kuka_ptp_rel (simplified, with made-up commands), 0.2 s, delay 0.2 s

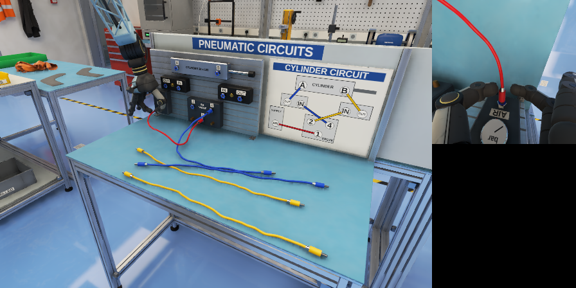R joints -7 65 3 79 -24 35 -58, 853 65 847, 8 -18 -98, 8 98 -17, 22, tips 0 -23 158, 30 119 162, 0 22 160, -30 122 159. Torso joints 656. Base. Camera -16 -624 1268, 80 36 -48, 41 -91 -1

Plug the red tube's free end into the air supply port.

GRIP(20.5)
SET_thumb({thumb_x 0.0, thumb_y 0.9, thumb_z -0.2})
